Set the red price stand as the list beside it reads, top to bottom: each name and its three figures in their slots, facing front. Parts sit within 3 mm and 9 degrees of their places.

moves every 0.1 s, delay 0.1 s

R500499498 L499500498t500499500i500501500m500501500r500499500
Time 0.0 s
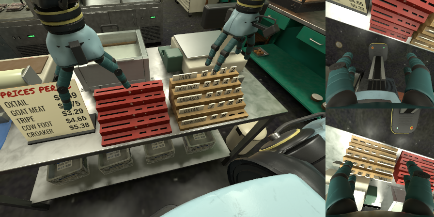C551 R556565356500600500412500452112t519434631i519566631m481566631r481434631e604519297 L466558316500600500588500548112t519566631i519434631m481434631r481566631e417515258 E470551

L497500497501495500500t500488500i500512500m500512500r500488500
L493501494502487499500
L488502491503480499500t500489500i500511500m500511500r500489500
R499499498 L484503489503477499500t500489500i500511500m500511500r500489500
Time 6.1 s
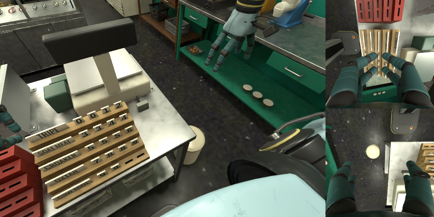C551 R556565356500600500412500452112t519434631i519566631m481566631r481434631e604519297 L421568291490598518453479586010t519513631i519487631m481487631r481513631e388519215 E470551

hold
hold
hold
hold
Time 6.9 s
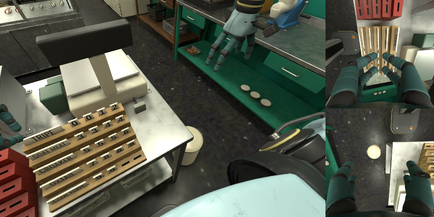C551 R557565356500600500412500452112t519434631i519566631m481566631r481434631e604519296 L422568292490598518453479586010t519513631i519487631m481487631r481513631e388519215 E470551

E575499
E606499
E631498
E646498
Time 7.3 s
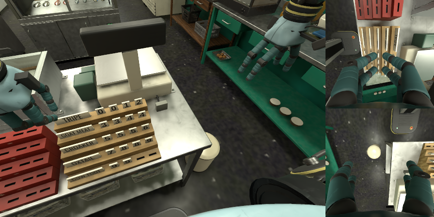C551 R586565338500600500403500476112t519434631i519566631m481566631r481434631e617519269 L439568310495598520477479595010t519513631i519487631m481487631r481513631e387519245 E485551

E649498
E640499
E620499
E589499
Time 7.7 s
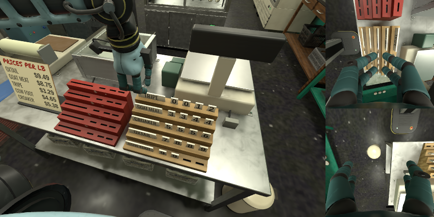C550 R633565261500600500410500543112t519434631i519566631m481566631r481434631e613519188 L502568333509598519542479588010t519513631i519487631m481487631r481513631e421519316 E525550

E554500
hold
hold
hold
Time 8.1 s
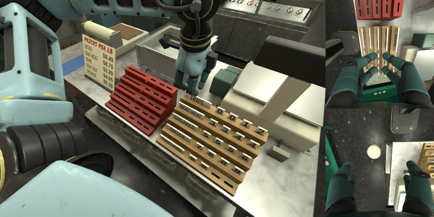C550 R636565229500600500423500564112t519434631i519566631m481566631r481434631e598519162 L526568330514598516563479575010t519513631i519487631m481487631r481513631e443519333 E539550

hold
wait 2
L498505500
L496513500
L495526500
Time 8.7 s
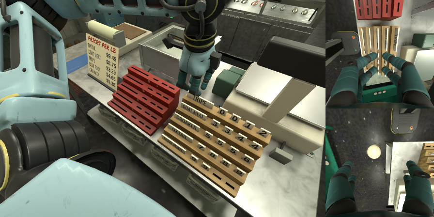C550 R636565228500600500423500564112t519434631i519566631m481566631r481434631e598519162 L527568330514598516563479575010t519513631i519487631m481487631r481513631e444519334 E539550

L493538500
L491551499
L490560499
L489566499500499500500e497521508
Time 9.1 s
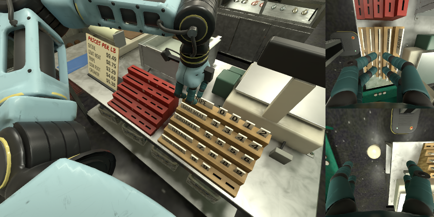C550 R636565228500600500423500564112t519434631i519566631m481566631r481434631e598519162 L525581330514598516563479575010t519513631i519487631m481487631r481513631e442525336 E539550

L489568499e499521508
L490569499e503520508
L490568500e505526509
L492563501e507529509
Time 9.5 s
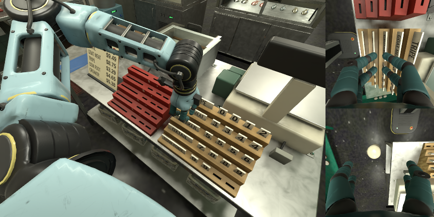C550 R636565228500600500423500564112t519434631i519566631m481566631r481434631e598519162 L522603331513598516562479575010t519513631i519487631m481487631r481513631e443532339 E539550

L494556502e508527508
L496543502501500500500e507523507
L498531502e506518505
L499518501
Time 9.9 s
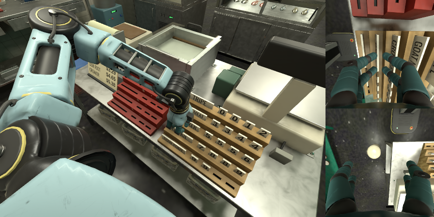C550 R636565228500600500423500564112t519434631i519566631m481566631r481434631e598519162 L521620331513598516563480575010t519513631i519487631m481487631r481513631e445540341 E539550

hold
hold
hold
hold
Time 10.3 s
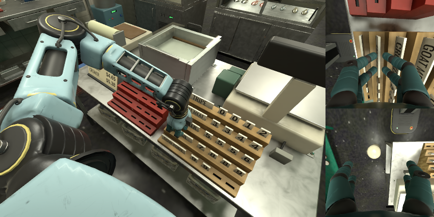C550 R636565228500600500423500564112t519434631i519566631m481566631r481434631e598519162 L521623332513598516563479575010t519513631i519487631m481487631r481513631e445541342 E539550

hold
hold
L499499500
L500499500
hold
hold
L499500500
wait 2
L499507499
L499514498
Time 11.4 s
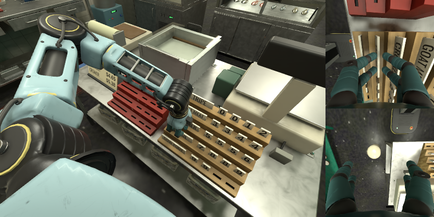C550 R636565228500600500423500564112t519434631i519566631m481566631r481434631e598519162 L521624332513598516563479575010t519513631i519487631m481487631r481513631e446541342 E539550

L499520498e505512503
L499521499e502516503
L499516499e502514502
hold
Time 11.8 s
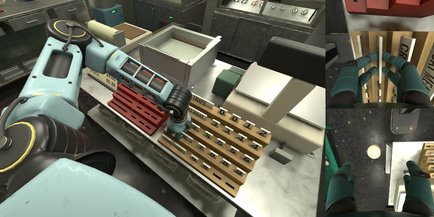C550 R636565228500600500423500564112t519434631i519566631m481566631r481434631e598519162 L521630331513598516563479575010t519513631i519487631m481487631r481513631e447544342 E539550

hold
Lt500495500i500505500m500505500r500495500
L499500500
Lt500495500r500495500
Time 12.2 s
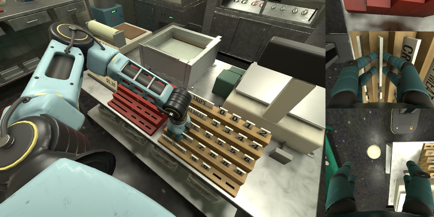C550 R636565228500600500423500564112t519434631i519566631m481566631r481434631e598519162 L521631331513598516563479575004t519510631i519489631m481489631r481510631e447547343 E539550

Lt500499500i500501500m500501500r500499500
Lt500495498i500508497m500508497r500492497
Lt500491496i500515493m500515493r500485493
Lt500487494i500520490m500520490r500481490
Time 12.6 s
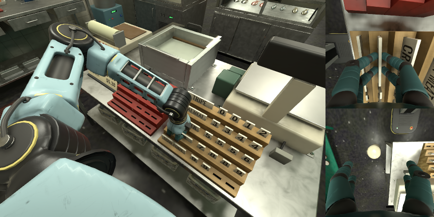C550 R636565228500600500423500564112t519434631i519566631m481566631r481434631e598519162 L521631331513598516563479575002t519508631i519490631m481490631r481508631e447547343 E539550

Lt500488494
Lm500518490
hold
L499497500
L498486498
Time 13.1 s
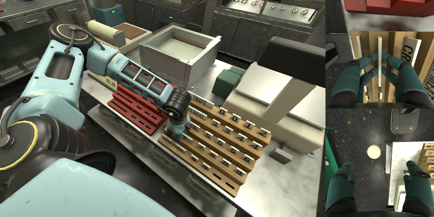C550 R636565228500600500423500564112t519434631i519566631m481566631r481434631e598519162 L521631331513598516563479575000t519508631i519491631m481491631r481508631e447547343 E539550

L496474498
L491464499499500500500
L484460503
L476461517499500501500
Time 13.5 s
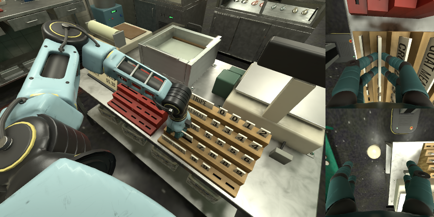C550 R636565228500600500423500564112t519434631i519566631m481566631r481434631e598519162 L520623331513598516562479575000t519507630i519491631m481491631r481508631e441544341 E539550

L468463533499500502500
L463470547
L462476556499500502500
L461482561499500502500
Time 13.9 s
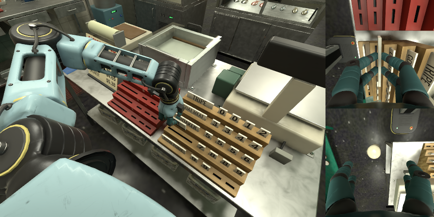C550 R636565228500600500423500564112t519434631i519566631m481566631r481434631e598519162 L512613339512598515563481575000t519507630i519491631m481491631r481508631e431544337 E539550

L462485564499499502500
L462486565499499502500
L462487565
L462487565500500502500e496497496
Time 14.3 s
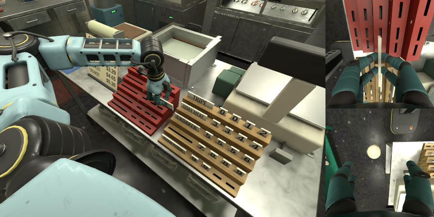C550 R636565228500600500423500564112t519434631i519566631m481566631r481434631e598519162 L500607362510599513563483576000t519507630i519491631m481491631r481508631e421547331 E539550

L462487565500500503500
L462486565
L462486565
L462487565500499502500
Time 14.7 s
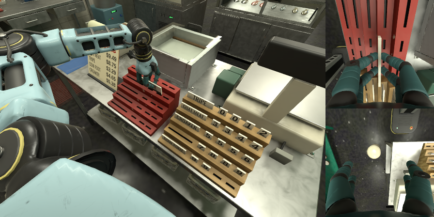C550 R636565228500600500423500564112t519434631i519566631m481566631r481434631e598519162 L488603383508599512563486576000t519507630i519491631m481491631r481508631e422546332 E539550

L463489565
L466493561501499502500
L471499555501500502500
L479505542501500502500
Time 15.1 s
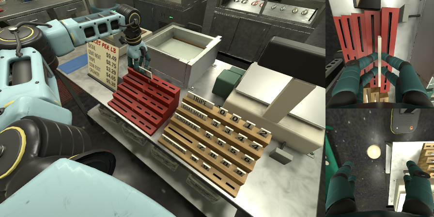C550 R636565228500600500423500564112t519434631i519566631m481566631r481434631e598519162 L478600403506599511563487577000t519507630i519491631m481491631r481508631e429544336 E539550

L487509528
L493508515
hold
L499501502
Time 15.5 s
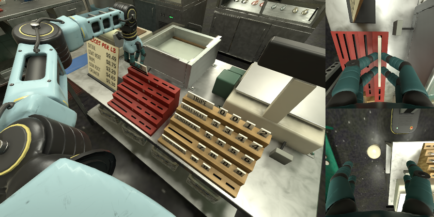C550 R636565228500600500423500564112t519434631i519566631m481566631r481434631e598519161 L473603412505599511563488577000t519507630i519491631m481491631r481508631e434544338 E539550

hold
hold
hold
hold
hold
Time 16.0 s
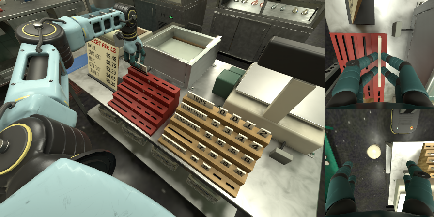C550 R636565228500600500423500564112t519434631i519566631m481566631r481434631e598519161 L474603413505599512563488577000t519507630i519491631m481491631r481508631e435544338 E539550

L499499498
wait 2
L500499498
hold
Lt500490495i500519489m500518491
hold
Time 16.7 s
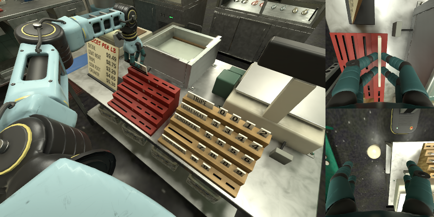C550 R636565228500600500423500564112t519434631i519566631m481566631r481434631e598519162 L474603413505599512563488577000t519507630i519491631m481491631r481508631e435544338 E539550

hold
L502499499500500502500
L504500499499501503500
L504502498
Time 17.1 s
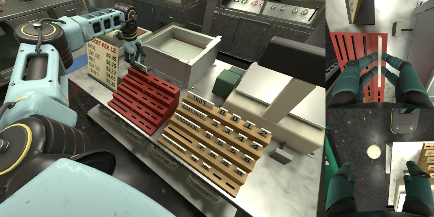C550 R636565228500600500423500564112t519434631i519566631m481566631r481434631e598519162 L474603413504599512563488577000t519508630i519491630m481491631r481508631e435544338 E539550

L502504498
L500506498
L500506498
L500506498
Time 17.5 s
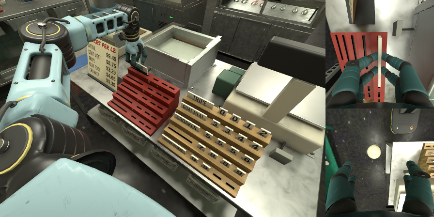C550 R636565228500600500423500564112t519434631i519566631m481566631r481434631e598519161 L475604412502599511564490576000t519508630i519491630m481491631r481508631e436544339 E539550

L501506498500500499500
L501506499499500498500
L500507499499500497500
L498507499499500497500
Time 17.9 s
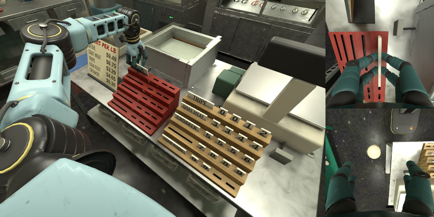C550 R636565228500600500423500564112t519434631i519566631m481566631r481434631e598519162 L475607412503599510564490576000t519508630i519491630m481491631r481508631e437545339 E539550

L498506499500500497500
hold
hold
L499500499
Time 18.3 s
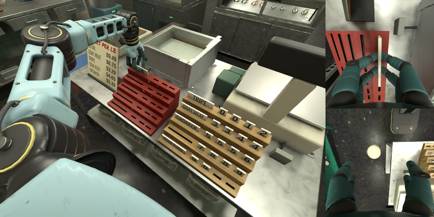C550 R636565228500600500423500564112t519434631i519566631m481566631r481434631e598519161 L475609412506599510564489576000t519508630i519491630m481491631r481508631e436546339 E539550

hold
hold
Lt500494498i500512495m500511495r500489495
L499499498501500499500t500499499i500502499m500502499r500498499
L498498498503500497500t500502500i500498500m500498500r500502500
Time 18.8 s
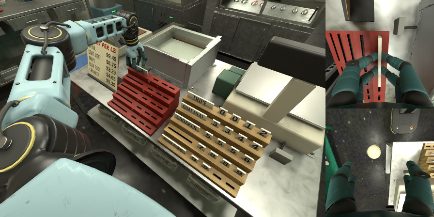C550 R636565228500600500423500564112t519434631i519566631m481566631r481434631e598519162 L475609412507599510564488576001t519508631i519491631m481491631r481508631e436546339 E539550

L498495498505500495500t500504500i500496500m500496500r500504500
L499489497505500496500t500506500i500495500m500494500r500507500
L499484495t500506500i500494500r500507500
L503481485i500497500r500505500
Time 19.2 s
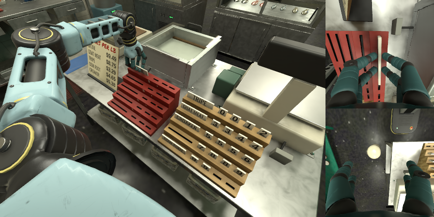C550 R636565228500600500423500564112t519434631i519566631m481566631r481434631e598519162 L475606412511598515563482576012t519514631i519486631m481485631r481514631e431546337 E539550

L508482473r500502500
L517489457
L525498445t500497500i500503500m500503500r500497500
L532506437t500498499i500505498m500505498r500495498e480505487
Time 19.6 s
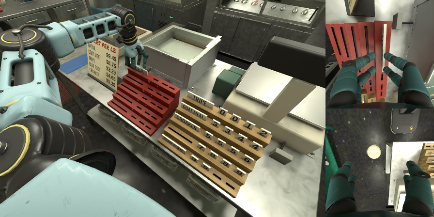C550 R636565228500600500423500564112t519434631i519566631m481566631r481434631e598519162 L478602403511598516563481576015t519516631i519484631m481484631r481516631e426546334 E539550

L535511435t500498500i500502500m500503500r500497500e485502489
L537514434499501499500t500497499i500506498m500506498r500494498
L538516434t500499501i500500501m500500501r500500501
L538517434t500497499i500505498m500505498r500495498
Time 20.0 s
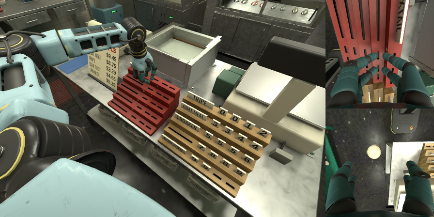C550 R636565228500600500423500564112t519434631i519566631m481566631r481434631e598519162 L490606381511598516563480575007t519512630i519489630m481489630r481511630e420547331 E539550

L538516434499500499500t500502501i500498501m500498501r500502501
L537516433t500501501i500498501
L537516433
L537517433
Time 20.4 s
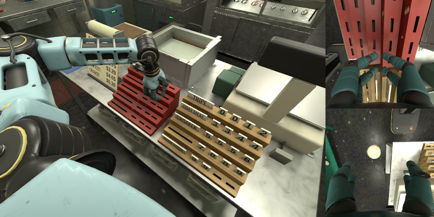C550 R636565228500600500423500564112t519434631i519566631m481566631r481434631e598519162 L500611363511598517563480575009t519513631i519488630m481488630r481512630e421547331 E539550

L538517434e530489518
L538517434
L537516434
L537516434499500499500
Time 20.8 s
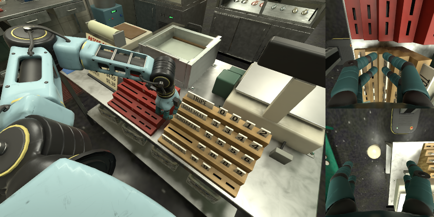C550 R636565228500600500423500564112t519434631i519566631m481566631r481434631e598519162 L514616340512598516563480575010t519513631i519487631m481488631r481512631e433544338 E539550

L537517434
L537518434e570497515
L537519435e574500511
L535522440499501499500e574505505
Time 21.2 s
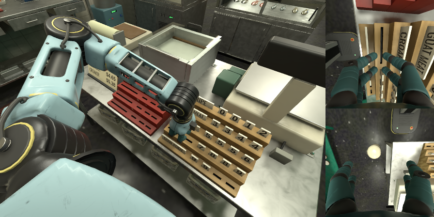C550 R636565228500600500423500564112t519434631i519566631m481566631r481434631e598519162 L524621322512598516562480576010t519513631i519487631m481487631r481512631e448543342 E539550

L532523448
L524523463
L516521477
L508515488
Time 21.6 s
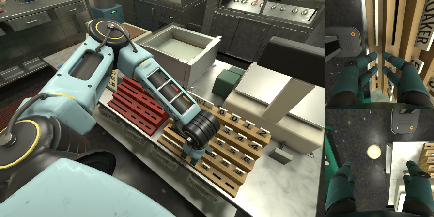C550 R636565228500600500423500564112t519434631i519566631m481566631r481434631e598519162 L533628307512598516563480575010t519513631i519487631m481487631r481512631e470545343 E539550

L502508495500500499500
hold
hold
hold
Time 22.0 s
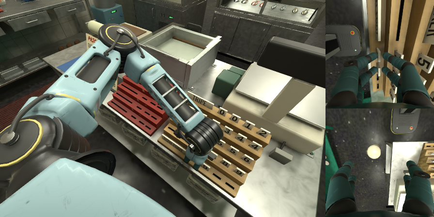C550 R636565228500600500423500564112t519434631i519566631m481566631r481434631e598519162 L535631305513598516563479575010t519513631i519487631m481487631r481512631e474548342 E539550

hold
hold
hold
L498500501
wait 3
L499507500
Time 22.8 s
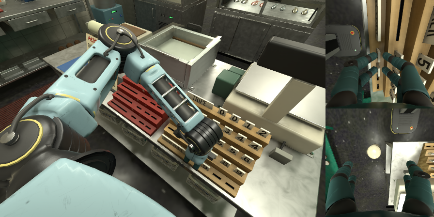C550 R636565228500600500423500564112t519434631i519566631m481566631r481434631e598519162 L535631306513598516563479575010t519513631i519487631m481487631r481512631e474548343 E539550

L499513500
L499518500
L499518500
L499513499
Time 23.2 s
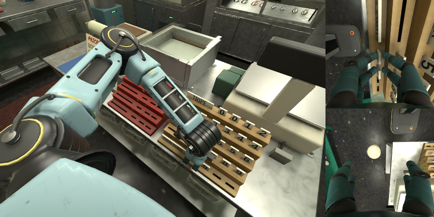C550 R636565228500600500423500564112t519434631i519566631m481566631r481434631e598519162 L535635306513598516563479575010t519513631i519487631m481487631r481512631e475550342 E539550

hold
hold
Lt500494500i500505500m500504500r500496500
L498500500
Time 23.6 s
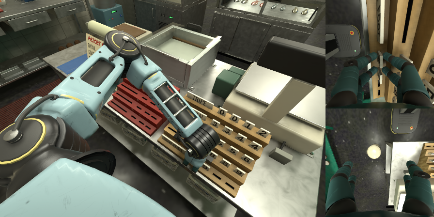C550 R636565228500600500423500564112t519434631i519566631m481566631r481434631e598519162 L535638305513598516563480575010t519513631i519487631m481487631r481512631e476552342 E539550

Lt500494500m500504500r500496500
Lt500499499i500499500m500504500r500496500
Lt500500499i500500499m500504500r500496500
Lm500504500r500496500
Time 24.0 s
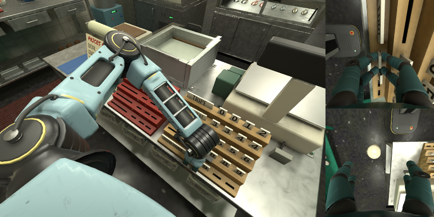C550 R636565228500600500423500564112t519434631i519566631m481566631r481434631e598519162 L535638306513598516563479575004t519509632i519489632m481492631r481508631e476552342 E539550

Lt500495498i500507497m500503498r500496498
Lt500490497i500514495m500510495r500490495
Lt500486494i500520491m500517490r500483490
Li500520491
